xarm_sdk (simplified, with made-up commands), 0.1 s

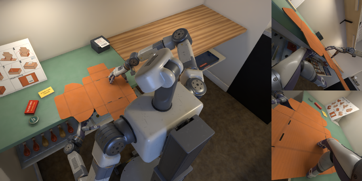R 565 -101 866, 2 2 -100, 48 87 2, 96, tips 15 -12 123, 21 106 124, 4 106 126, -13 107 122, -28 104 102. L 408 179 816, -5 -100 5, -100 5 0, 96, tips 15 12 123, 21 -106 124, 4 -106 125, -13 -107 122, -28 -104 102. Base. Camera -240 344 1873, 51 -38 -77, -57 -82 3
right.set_servo_cartesian([565.2, -100.6, 865.7, 178.6, 0.6, 151.0])
right.set_gripper_position(850)
right.move_thumb(15.3, -12.3, 123.0)
right.move_index(21.1, 105.7, 124.2)
right.move_middle(4.4, 105.8, 125.5)
right.move_ring(-12.5, 106.8, 121.6)
right.move_little(-28.1, 104.4, 102.2)
left.set_servo_cartesian([407.6, 179.2, 816.4, -2.3, -87.0, 89.5])
left.set_gripper_position(850)
left.move_thumb(15.1, 12.0, 123.0)
left.move_index(21.1, -105.7, 124.2)
left.move_middle(4.0, -106.2, 125.3)
left.move_ring(-12.5, -106.9, 121.6)
left.move_little(-28.1, -104.4, 102.2)
base.move(0.0, 0.0, 0.0)

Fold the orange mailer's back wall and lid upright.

right.set_servo_cartesian([564.1, -100.3, 861.8, 179.4, 0.2, 151.2])
right.move_thumb(15.3, -12.5, 123.3)
right.move_index(21.1, 105.6, 124.3)
right.move_middle(4.4, 107.7, 125.9)
right.move_ring(-12.6, 106.7, 121.6)
right.move_little(-28.1, 104.3, 102.2)
left.set_servo_cartesian([407.7, 179.5, 816.3, -1.1, -87.1, 88.4])
left.move_thumb(15.1, 12.1, 123.3)
base.move(0.2, 0.0, 0.0)
